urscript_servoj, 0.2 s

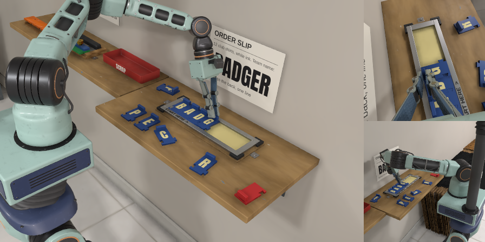R joints -44 75 -74 88 -127 -63 56, 573 -77 42, -4 -38 -92, -100 -2 6, 9. Torso joints 426. Base. Camera -285 -796 752, 58 59 -56, 73 -68 6
servoj([-0.7745, 1.3085, -1.2834, 1.5426, -2.2204, -1.1059, 0.9776])
rq_move(239)
set_torso([0.426])
set_base([0.000, 0.000, 0.0000])

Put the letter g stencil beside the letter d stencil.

servoj([-0.7967, 1.2970, -1.2812, 1.5884, -2.1911, -1.0567, 0.9654])
rq_move(255)
set_base([0.000, 0.000, 0.0003])
